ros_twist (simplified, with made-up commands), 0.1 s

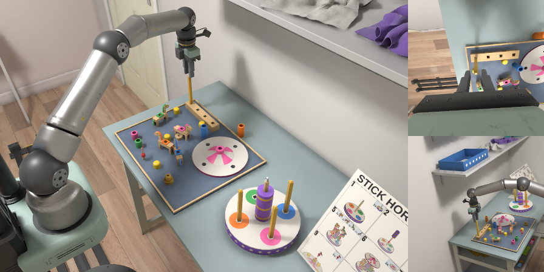R 663 302 968, 0 0 -100, 0 -100 0, 26. Camera 55 -749 1708, 40 63 -67, 83 -56 -3

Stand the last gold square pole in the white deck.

twist: {linear: {x: 0.000, y: 0.004, z: -0.103}, angular: {x: 0.05, y: -0.02, z: 0.00}}
gripper: {position: 0.026}
